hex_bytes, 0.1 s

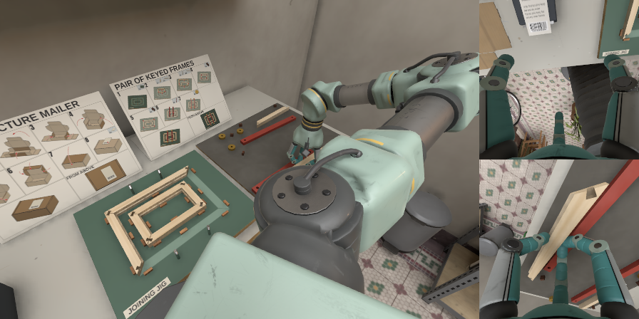R 214 545 549, 0 100 0, -67 0 74, 15, tips 0 -25 147, 12 7 143, -1 7 145. L -419 338 13, 0 100 0, 42 0 91, 142, tips 0 82 147, 71 -41 147, -71 -41 147. Base. Head -65 44. Camera 617, 0 70 71, 100 0 0

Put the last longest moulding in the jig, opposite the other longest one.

7FF7FD7A8800800800FF180080E7F47EC7F87F38087F97F2800800800800800800000800800800800800800800800800800800800800800
